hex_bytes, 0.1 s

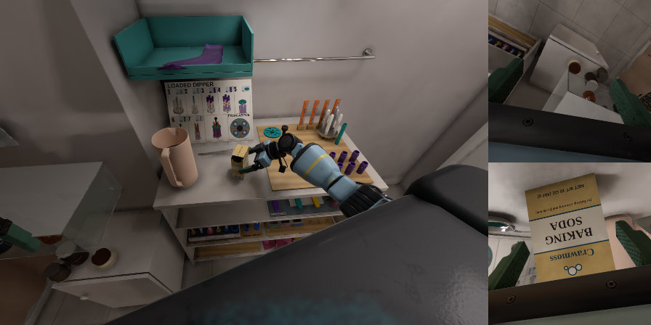R 8 564 567, -76 61 22, -28 0 -96, 110. L -454 362 119, 0 100 0, -93 0 -37, 110. Base. Camera 642, 0 71 70, 100 0 0

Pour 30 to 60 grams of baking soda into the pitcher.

8097FF880800800800000800800800800800800000800800800
